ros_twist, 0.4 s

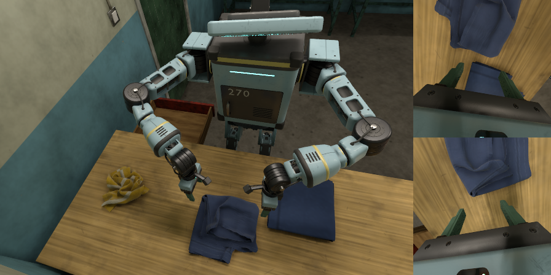R 486 -151 984, 6 9 -99, 100 -6 5, 79. L 481 129 983, 7 -9 -99, -99 -12 -6, 79. Base. Camera 839 88 1893, -55 -24 -80, -27 96 -10

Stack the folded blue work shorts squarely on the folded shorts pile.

right_twist: {linear: {x: -0.046, y: 0.060, z: -0.152}, angular: {x: 0.02, y: -0.24, z: 0.09}}
right_gripper: {position: 0.058}
left_twist: {linear: {x: -0.057, y: -0.052, z: -0.151}, angular: {x: 0.00, y: -0.21, z: -0.21}}
left_gripper: {position: 0.058}
cmd_vel: {linear: {x: 0.000, y: 0.000}, angular: {z: 0.000}}
